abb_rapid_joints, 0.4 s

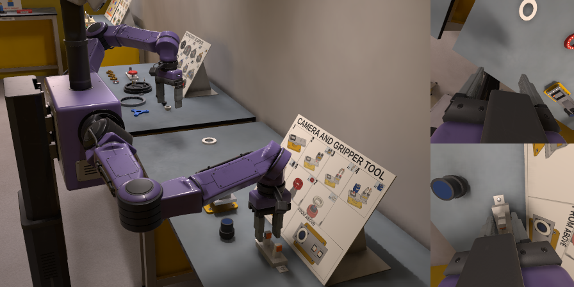R joints 135 97 48 107 -56 -115 -36, 407 -498 48, 0 0 -100, 100 -7 0, 38. L joints 139 55 64 124 87 108 -126, 381 180 196, 0 0 -100, 43 -90 0, 80. Torso joints 694. Base. Camera -124 -1328 723, 38 83 -40, 91 -41 1
T_ROB_R: MoveAbsJ [135.0,97.3,48.0,107.1,-55.9,-115.2,-36.2], vmax, fine, tool0;
T_ROB_R: g_MoveTo 38.5;
T_ROB_L: MoveAbsJ [139.4,54.5,64.3,123.8,86.7,108.0,-126.3], vmax, fine, tool0;
T_ROB_L: g_MoveTo 79.6;
Set_torso [693.6];
Set_base [0.0,0.0,0.0];

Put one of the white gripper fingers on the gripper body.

T_ROB_R: MoveAbsJ [134.8,97.3,47.4,107.0,-56.6,-114.2,-36.8], vmax, fine, tool0;
T_ROB_R: g_MoveTo 0.5;
Set_base [-0.2,0.0,0.0];
